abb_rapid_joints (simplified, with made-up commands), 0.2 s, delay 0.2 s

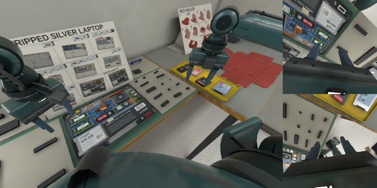R joints 117 80 -105 116 100 -98 72, 369 -368 114, 0 1 -100, -58 -82 -1, 67. L joints 129 39 -122 123 -67 70 110, 364 145 99, 0 -1 -100, -63 78 -1, 60. Torso joints 255. Base. Head -20 46. Camera 105 -27 402, 66 -24 -72, -34 -94 0
T_ROB_R: MoveAbsJ [116.6,79.7,-104.9,116.2,99.7,-97.7,71.9], v10, fine, tool0;
T_ROB_R: g_MoveTo 66.7;
T_ROB_L: MoveAbsJ [129.0,39.2,-122.2,122.5,-66.9,70.2,109.6], v10, fine, tool0;
T_ROB_L: g_MoveTo 60.3;
Set_torso [254.9];
Set_base [0.0,0.0,0.0];
Set_head [-19.8,45.9];

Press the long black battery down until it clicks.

T_ROB_R: MoveAbsJ [116.7,79.8,-104.9,116.1,99.8,-97.9,71.8], v10, fine, tool0;
T_ROB_L: MoveAbsJ [135.2,42.0,-128.6,123.5,-65.2,69.5,143.4], v150, fine, tool0;
Set_torso [253.7];
Set_base [0.0,-0.1,0.0];
